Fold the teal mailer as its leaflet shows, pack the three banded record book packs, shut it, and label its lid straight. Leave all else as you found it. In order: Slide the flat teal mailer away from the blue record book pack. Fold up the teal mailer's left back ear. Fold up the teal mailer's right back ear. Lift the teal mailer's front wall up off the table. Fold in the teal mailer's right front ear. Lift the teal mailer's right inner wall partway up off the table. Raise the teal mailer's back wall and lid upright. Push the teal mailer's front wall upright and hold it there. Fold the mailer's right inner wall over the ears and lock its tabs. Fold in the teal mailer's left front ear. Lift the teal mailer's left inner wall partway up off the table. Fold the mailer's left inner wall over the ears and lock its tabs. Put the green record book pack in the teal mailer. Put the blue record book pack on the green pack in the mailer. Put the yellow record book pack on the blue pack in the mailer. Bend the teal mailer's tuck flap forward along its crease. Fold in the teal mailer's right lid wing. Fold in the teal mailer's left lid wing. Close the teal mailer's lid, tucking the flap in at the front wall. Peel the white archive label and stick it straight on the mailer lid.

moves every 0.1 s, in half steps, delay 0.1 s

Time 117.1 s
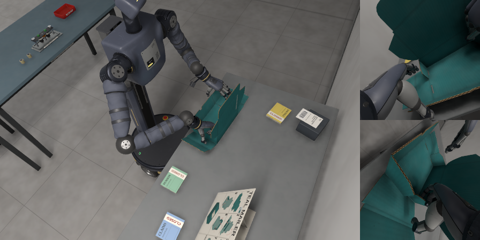C555 R512802421529582451566520572041t515508617i515585618m506543574r490540566l478539560e414753391 L528795486517598491413519546096t516518620i521389622m504389622r488389619l472391599e485784575

hold
hold
Rm499503508
L504502495
L508502493
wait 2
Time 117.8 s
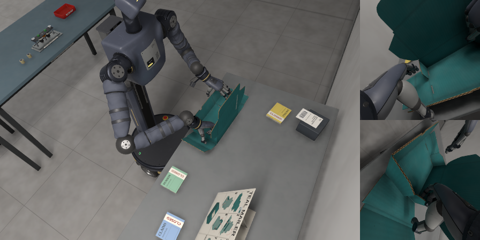C555 R512802421529582451566520573041t515508617i515585618m506543574r490540566l478539560e414753391 L529795486517598491413519546096t516518620i521389622m504389622r488389619l472391599e485784574

hold
L511504492501500503500
L519506485503500504500
Rm499503507 L522506482504500506500
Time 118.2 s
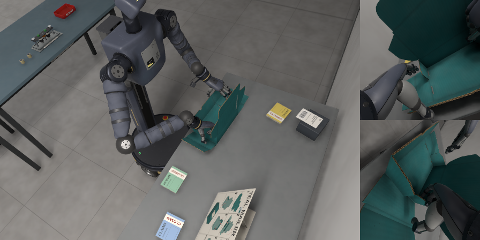C555 R512802421529582451566520572041t515508617i515585618m506543574r490540566l478539560e414753391 L529795485516598491413518546096t516518620i521389622m504389622r488389619l472391599e486784574

L522506482504500506500
L524506483504500506500t500499500
L524506483
L515504487501500503500e514496489
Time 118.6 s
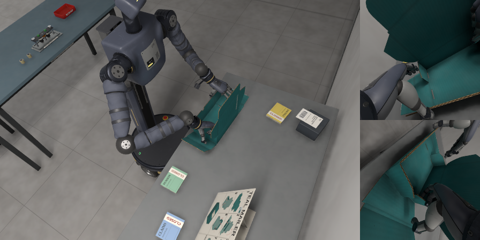C555 R512802421529582451566520572041t515508617i515585618m506543574r490540566l478539560e414753391 L533796482512599494413514547096t515518620i521389622m504389622r488389619l472391599e489784569

hold
Lt500499501
hold
hold
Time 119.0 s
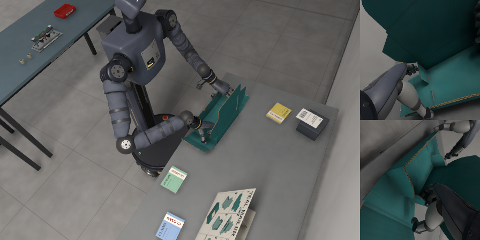C555 R512802421529582451566520572041t515508617i515585618m506543574r490540566l478539560e414753391 L535796481511599494412512547096t514518620i521389622m504389622r488389619l472391599e491783567

L511504492
L514506489502502501500
L511512492503502504500t501498501
L504518495504502506500
Rm500502507 L501520498504500506500t502497501
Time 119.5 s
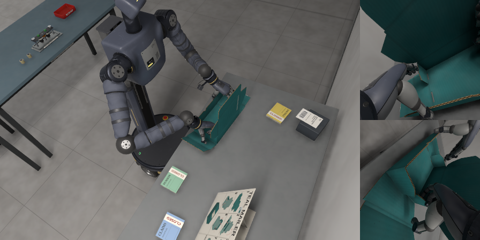C555 R512802421529582451566520572041t515508617i515585618m506543574r490540566l478539560e414753391 L536797480510599495413511548096t514519620i521389622m504389622r488389619l472391599e492783566

L500524500504500506500
L503524499i501503501
Lt501498500i501505502
Li501507502
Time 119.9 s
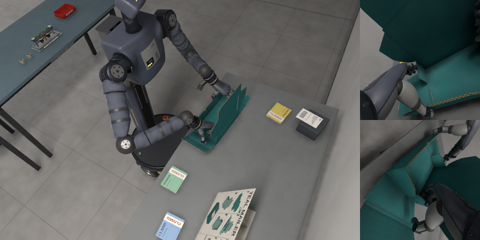C555 R512802421529582451566520572041t515508617i515585618m507543574r490540566l478539560e414753391 L536797480509599494413511548096t516517621i520385620m504389622r488389619l472391599e492783567

Li501507503
R495526493 Li501508503
R493508496 Lt499500500i501509504
R490482497t500498503i500504506 Li502510504
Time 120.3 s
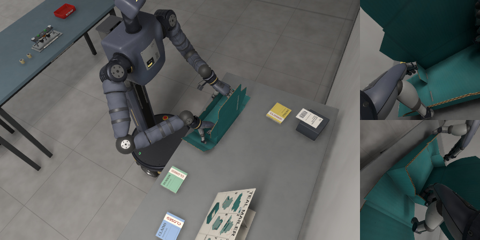C555 R512801421528582451566521572041t515508617i515585618m507544576r490540566l478539560e414753391 L536797480510599494413512548096t516516620i520385619m504389622r488389619l472391599e492783567

R486446493502500505500t500494507i500503507 Lt500501500i502510504
R482412487510500503500t499496505i500502504m500499497 Li502511504
R472406475516500503500t501492503i500509502m500499495
R462416464522498504500t503492501m500499495 Li501512504
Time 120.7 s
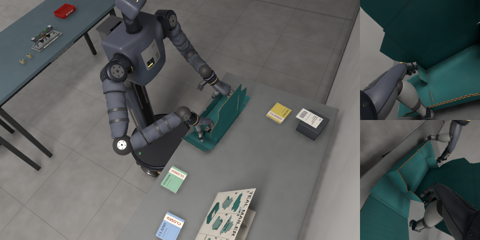C555 R507788420526585455565519573049t514503623i515590624m506544578r490540566l478539560e412748387 L536797480510599493413512548096t515517620i521386620m504389622r488389619l472391599e492783567

R451438454530498506500
R443462448535500506500t499497500 Li501512505
R441482447538500505500 Li501513505
R441494447538500505500 Lt500499501
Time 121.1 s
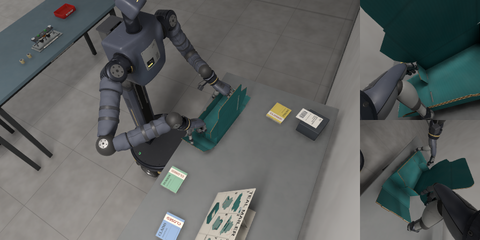C555 R495776411523594475564505576060t516495624i515598625m506544575r490540566l478539560e398736381 L536797480510599493413512548096t515518620i521387620m504389622r488389619l472391599e492783567

R441500447538500505500 Li501514505
R441504447537500507500
R441514447537500507500 Li501514505
R445530449535498506500 Lt500497501i501515505
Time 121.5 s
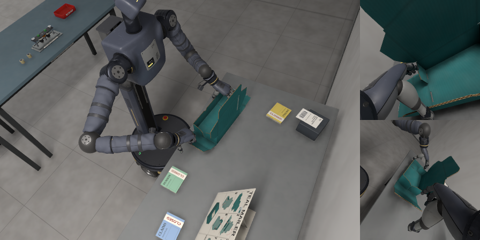C555 R482776400519598502564486575061t515495624i515598625m506544575r490540566l478539560e383728381 L536797480510599493413512548096t515519620i521387621m504389622r488389619l472391599e492783567

R459558460528498502500
R476586477517500502500 Lt500496501
R491600491508500502500 Li500515505
R499596497 Li500515504
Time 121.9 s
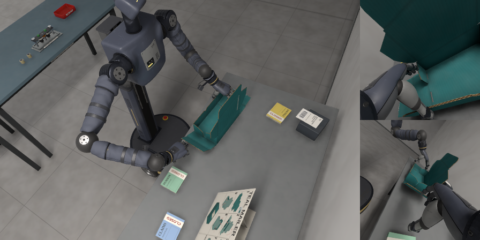C555 R473790394517597519564474572061t515495624i515598625m506544575r490540566l478539560e378730383 L536797480510599493413512548096t515518620i521388621m504389622r488389619l472391599e492783567

R503562499e513522504 Li500516504
hold
hold
Lt501497501
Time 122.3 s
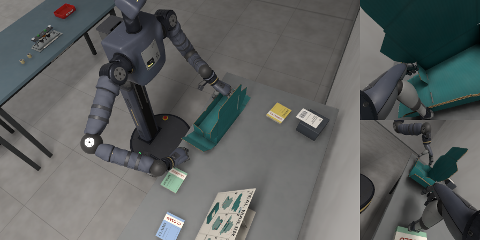C555 R473800393517597519564474572061t515495624i515598625m506544575r490540566l478539560e381735384 L536797480510599493413512548096t515517620i521388621m504389622r488389619l472391599e491783567

R503502499 Li501516505
Rt500499500i501501500m500500504
Rt500497500i504504500m499503521 Lt501498500
Rt500494499i507506499m499525542 Li501517505
Rt500494499i507505499m500548542
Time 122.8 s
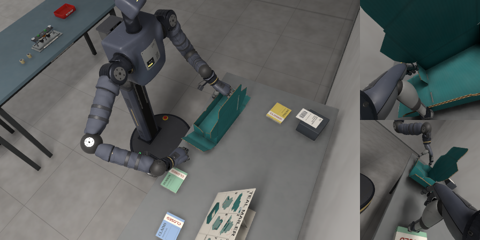C555 R473800393517597519564474572063t515494624i516601625m506543583r490540566l478539560e381735384 L536797480510599493413512548096t515516620i521388621m504389622r488389619l472391599e491783567

Rm501556525 Lt500500501
Rm501534507
Ri501503499m501518500 Li500518506
hold
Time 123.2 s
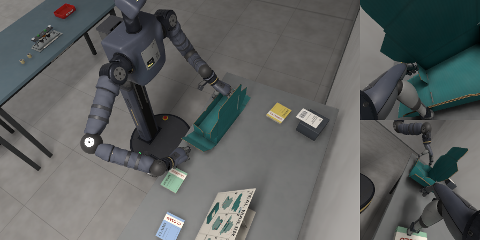C555 R473800393517597519564474572096t515488623i523603625m506600625r490540566l478539560e381735384 L536797480510599493413512548096t515518620i521388621m504389622r488389619l472391599e491783567

Rt500504501i500496500m500495500
R507508504t500510501m500495500
R514510511t500508501i500496500m500495500
R523492522t500505500i501501499m500495500
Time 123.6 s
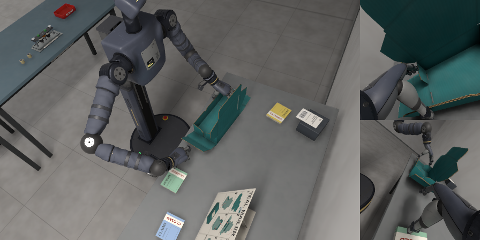C555 R473801394517597519564474572091t515493624i523598627m506600625r490540566l478539560e381736384 L536797480510599493413512548096t515518620i521389622m504389622r488389619l472391599e492783567

R528472529t500503500i501499498m500495500 Lt501497500i501517504
R531464533t500504501i500503499m500498501
R532464535t500516501i500499500m500493500r500500498l500500498
R533464536t501530499i499491502m500486499r500500497l501500497
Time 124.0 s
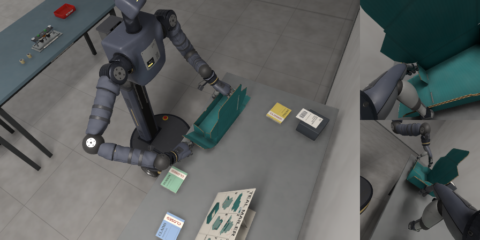C555 R478796400517597519564474572081t515499625i524595627m506596625r490540566l478539560e383736384 L537797480511599493413513548096t516516620i521389621m504389622r488389619l472391599e492783567

R533464536t501531497i499487502m500485499
R533466536t501523495i499484499m500486498r500500497l501501497 L496524503508500511500
R533468536t499479500i501503497m500506500r500500502l500500502
R535472537t499471502i501507497m500512501r499501503 Lt499500500
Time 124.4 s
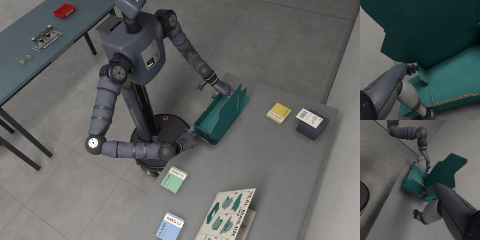C555 R485788408517597519564475572033t516532623i522582628m506579624r491540562l479540556e386736383 L536797480511599493413513548096t516516620i521389621m504389622r488389619l472391599e491783567

R538480541t499482501i501502498m500507501
R539488543t500493500i500501500m500506501r500500502l500500502 Lt500501500
R540494546t500499500i500499500m500503500l500500501
R540498546m500503500e536512500
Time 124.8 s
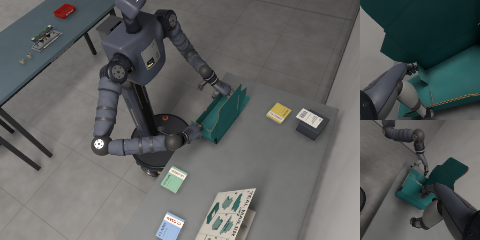C555 R492783417517597519564474572063t515508624i524586625m506587625r490540565l479539559e393739383 L536797480510599493413512548096t515516620i521389621m504389622r488389619l472391599e491783567

R537498543
R525498526m500501500
R511500510m501500500 Lt500500501
Li500517505
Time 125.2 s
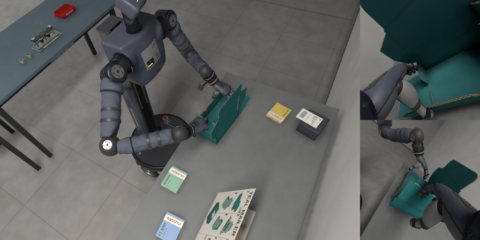C555 R499783426517597519564474572065t515507625i523586625m506588625r490540566l479539560e400741383 L536797480510599493413512548096t515517620i521389621m504389622r488389619l472391599e492783567

hold
Rm500500501
Rm499500500 Li500518505
Lt501497500
R505504498
Rm500499500
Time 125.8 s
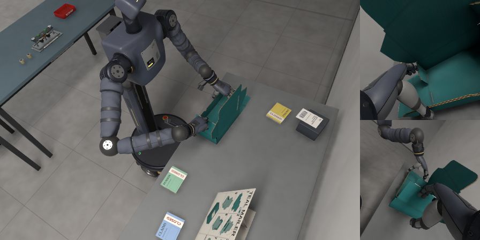C555 R499783426517597519564474572065t515507625i523586625m506587625r490540566l479539560e400741383 L536797480510599493413512548096t515517620i521389621m504389622r488389619l472391599e492783567

hold
Ri500501500
hold
R511508510t500501500i501500500m500499500 Lt500501500
R523520525 Li501519505
R532534535498502504500i500499500
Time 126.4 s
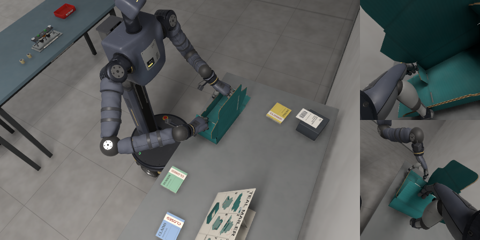C555 R500783426517597519564474572064t515507625i524585625m506586625r490540566l479539560e401742383 L536797480510599493413512548096t515517620i521389621m504389622r488389619l472391599e492783567

R532544535495502506500t500511499i499494500m500494499r500500499l500500499 Lt500501500
R527548531488500510500t501522498i499490500m500489498r500500497l500500497
R522552524483500516500t503536492i499483498m500482496l501500497
R517546515480498519500t502525494m500485497r500500497l501501497
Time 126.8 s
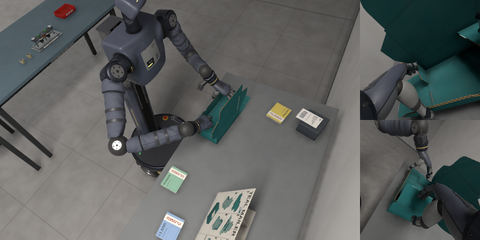C555 R505791434514598515566479573045t515518624i523576625m506580624r490540565l478539558e409747386 L536797480510599493413512548096t515519620i522389621m504389622r488389619l472391599e492783567

R511538505481496515500t499488502i501506501m500505502r500500502l500500502 Li500519505
R508532502488494510500i501510502m500508504r500500502l500500502
R504528495498496504500t499485502i501511501m500509503
R497522488t500498501i500501500m500501502r500500501l500500501 Lt500499500
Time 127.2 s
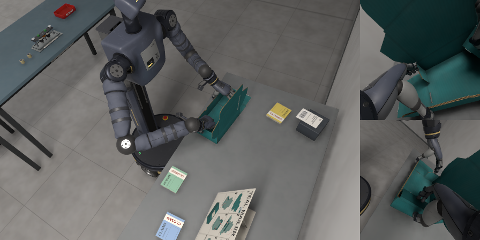C555 R507798435503600504565495576041t515520624i524576626m506576625r490540565l479539558e417748388 L536797480510599493413512548096t515519620i522389621m504389622r488389619l472391599e492783567

R492520485503500499500t500503500i500497500m500498501 L496524503i499518505
R493518488503500499500t500505500i500496500m500497501
Ri500496500m500496500
Ri499496500r499500502
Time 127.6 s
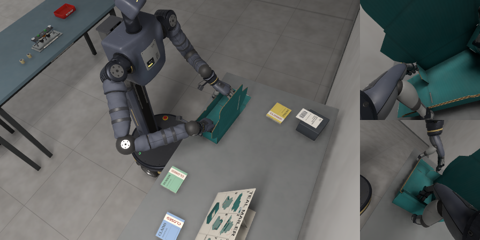C555 R506801433505600505564493576044t515518625i524576626m506577627r490540564l479539559e415749388 L536797480510599493413512548096t515518620i521389621m504389622r488389619l472391599e492783567

Ri499497499m500497499r499500503 Li500519505
Ri499497499m500497499
hold
Rm500497499r500500504 Lt499501500
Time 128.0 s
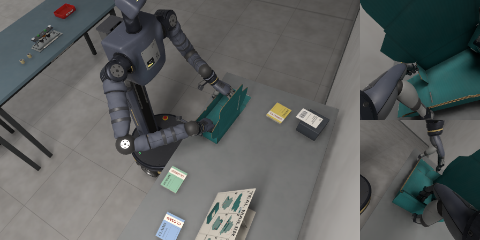C555 R506801433505600505564493576040t515519625i523574625m506576626r490540564l478539559e415749388 L536797480510599493413512548096t515518620i521389621m504389622r488389619l472391599e492783567

R500512496502500501500t500506500i501500500r500500502
R500510496m500498499
R499510497504500502500t500506499 L497522501507500508500t500499500
Rt500505499
Rt500504500m500499500 L496520503507500508500
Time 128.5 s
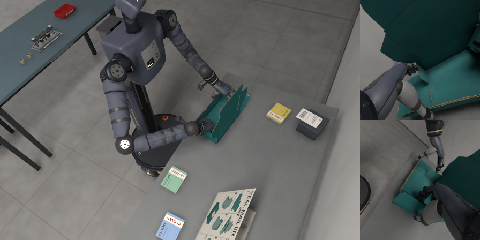C555 R506801434506600506564492577034t515526624i524575625m506575626r490540564l478539559e415749388 L536797480511599493413513548096t514519620i521389621m504389622r488389619l472391599e492783567

L496518503
Rt500502500 L496518503505500507500
Rt500504500
L496516503
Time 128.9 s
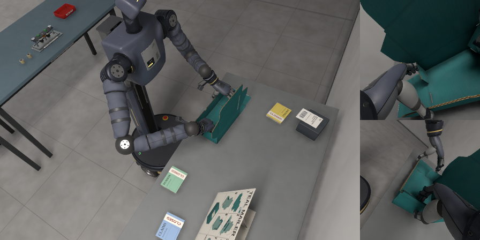C555 R506801434506600506564492576031t515529624i524575625m506576626r490540564l478539559e415749388 L536797480511599493413513548096t515519620i521390622m504389622r488389619l472391599e491783567

Rt500505499i499497500m500495499 Li499518505
Rt500505498i499496499r500500501l501500499
Rt501506498i499495500m500494499r501500500
Rt501508498l500500498 Li500516504
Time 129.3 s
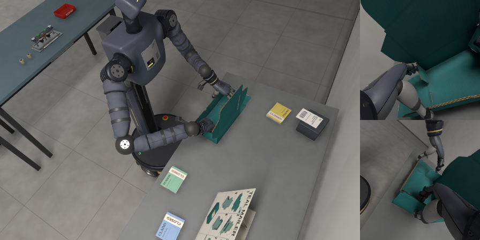C555 R506801434506600506564492577029t515530624i524574625m506574626r490541563l479539559e415749388 L536797480511599493413513548096t515519620i521391622m504389622r488389619l472391599e491783567

Rt501509497i500496499m500494498r500500499 Lt501500500
Rt501510497i500496499
R497508496502502501500t501511497i500495499m500494498l501500499 Li500515504
Rt501512497r500499500
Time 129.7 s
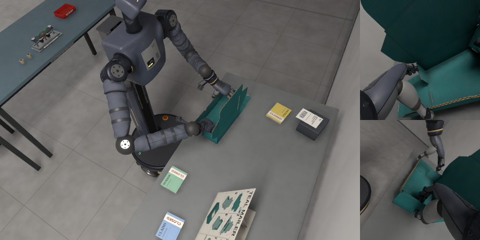C555 R506802434505600506564492577026t515531624i524572625m507572625r490542562l478539557e415749388 L536797480511599493413513548096t515519619i521391622m504389622r488389619l472391599e491783567

Rt501513496i499495499m499494498l500500499
Rt501513496i499494499m499494498r500500499 Li500514503
Rt501514496m500493498l500501499
Rt501515496i500494499
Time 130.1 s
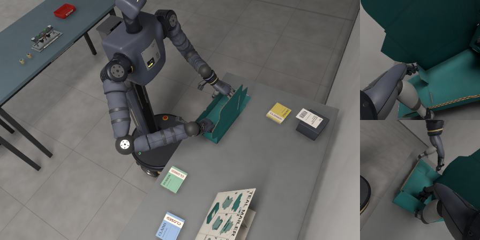C555 R506802433505600506564492576023t515533623i523571625m506571625r490542561l478540556e415749388 L536797480511599493413513548096t515519619i521391622m504389622r488389619l472391599e491783567

Rt502516495i500494499 Li500513504
Rt502517494i499493498m499493498l501500499
R501508498t502518493i499492498m499492498r500499500
R501510498t502519493r500499499 Lt500499501i500513504
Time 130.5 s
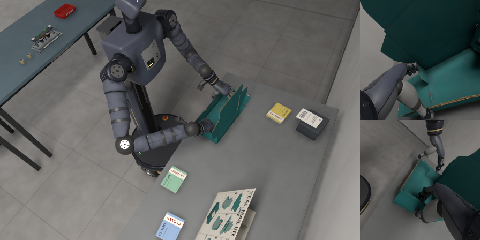C555 R506802433505600506564492576019t515534623i523568624m506569624r490542560l479540555e414749388 L536797480510599493413512548096t515519619i521390622m504389622r488389619l472391599e491783567

R499510497t502520493l500500499
Rt502521492i499493499m500492498
R499512497t502522491i499492498m500492497 Lt500498500i500513504
Rt502523491i499491498m500491497
